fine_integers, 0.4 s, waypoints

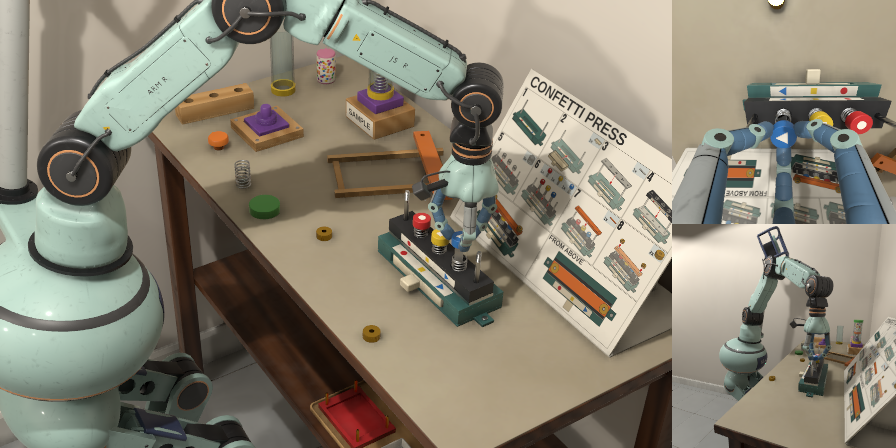R 441 -346 904, -2 0 -100, 50 87 -1, 24, tips 0 -21 146, 18 10 146, -15 8 146. Camera -411 -1371 1895, 42 69 -59, 86 -52 0
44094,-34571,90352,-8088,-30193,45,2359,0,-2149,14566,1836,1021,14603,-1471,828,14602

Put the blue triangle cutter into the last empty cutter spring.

44104,-34579,89330,-8086,-30197,48,897,0,-1167,14139,531,238,13992,-260,134,13993
